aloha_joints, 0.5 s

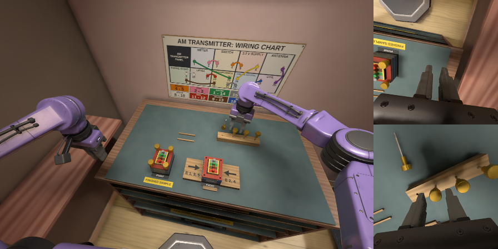R joints 92 28 77 62 -51 -98 -96, 625 -194 110, -3 1 -100, -35 -94 0, 39. L joints 135 90 53 131 -44 -119 76, 370 339 202, 0 0 -100, 10 100 0, 17. Torso joints 764. Base. Head 5 48. Camera 129 7 664, 67 6 -74, 9 -100 0
[2.363, 1.569, 0.929, 2.281, -0.770, -2.072, 1.321, 0.18, 1.614, 0.481, 1.342, 1.085, -0.889, -1.715, -1.670, 0.41, 0.764, 0.000, 0.000, 0.000, 0.090, 0.836]

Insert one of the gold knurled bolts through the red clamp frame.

[2.363, 1.569, 0.929, 2.280, -0.770, -2.072, 1.320, 0.18, 1.594, 0.472, 1.333, 1.069, -0.903, -1.689, -1.688, 0.41, 0.764, 0.000, 0.000, 0.000, 0.089, 0.836]
